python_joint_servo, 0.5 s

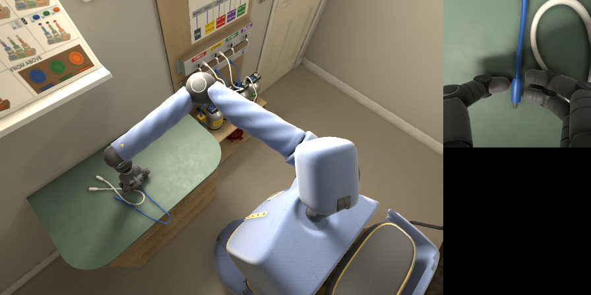R joints 101 -12 -116 79 -64 15 93, 705 301 802, 0 0 -100, 1 100 0, 21, tips 0 -23 158, 15 21 160, -15 21 160. Torso joints 642. Base. Camera 146 279 1950, 33 -35 -88, -67 -74 5
arm.servo_j([1.755, -0.210, -2.024, 1.387, -1.121, 0.256, 1.628])
arm.gripper.move(0.021)
arm.move_thumb(0.000, -0.023, 0.158)
arm.move_index(0.015, 0.021, 0.160)
arm.move_middle(-0.015, 0.021, 0.160)
torso.move(0.642)
base.move(0.000, 0.000, 0.000)

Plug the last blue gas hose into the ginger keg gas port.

arm.servo_j([1.755, -0.212, -2.025, 1.386, -1.123, 0.256, 1.627])
arm.gripper.move(0.012)
arm.move_thumb(0.000, -0.021, 0.158)
arm.move_index(0.015, 0.013, 0.160)
arm.move_middle(-0.015, 0.018, 0.160)
